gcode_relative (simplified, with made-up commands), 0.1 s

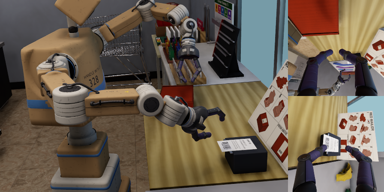R 555 -315 165, 53 67 -52, 62 10 78, 50, tips 0 -33 146, 0 33 147. L 469 136 180, -1 -50 -87, 100 -2 1, 15, tips 0 16 146, 0 -16 147. Base. Camera 505 -1398 669, -14 93 -34, 99 13 -7

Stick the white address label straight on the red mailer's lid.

T1 G91 G1 X-0.5 Y1.8 Z-17.5 A1.2 B-6.4 C0.0 S30.5
T1 M100 (thumb) 0.0 3.3 0.1
T1 M100 (index) 0.0 -4.5 0.2
T2 G91 G1 X0.0 Y0.0 Z0.0 A0.0 B0.0 C0.0 S15.5
